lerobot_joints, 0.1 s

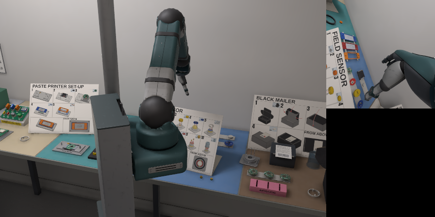R joints -63 39 95 4 -24, 357 582 1159, 28 0 -96, 13 99 4, 72, tips 16 -12 123, 15 106 124, 6 44 74. Torso joints 858. Base. Camera -183 -974 1835, 24 87 -43, 96 -27 -1
{"j1.pos": -63.1, "j2.pos": 39.3, "j3.pos": 95.0, "j4.pos": 3.7, "j5.pos": -24.4, "grip.pos": 75, "thumb_x.pos": 15.5, "thumb_y.pos": -12.1, "thumb_z.pos": 122.9, "index_x.pos": 15.2, "index_y.pos": 106.0, "index_z.pos": 123.6, "middle_x.pos": 6.2, "middle_y.pos": 43.6, "middle_z.pos": 73.9, "t1.pos": 857.9, "forward.pos": 0.0, "left.pos": 0.0, "turn_left.pos": 0.0}

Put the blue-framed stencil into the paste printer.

{"j1.pos": -63.1, "j2.pos": 39.3, "j3.pos": 95.0, "j4.pos": 3.6, "j5.pos": -24.4, "grip.pos": 75, "thumb_x.pos": 16.3, "thumb_y.pos": -12.2, "thumb_z.pos": 123.4, "index_x.pos": 15.2, "index_y.pos": 106.0, "index_z.pos": 123.8, "middle_x.pos": 6.2, "middle_y.pos": 43.6, "middle_z.pos": 73.3, "t1.pos": 857.9, "forward.pos": 20.1, "left.pos": 0.3, "turn_left.pos": 1.4}
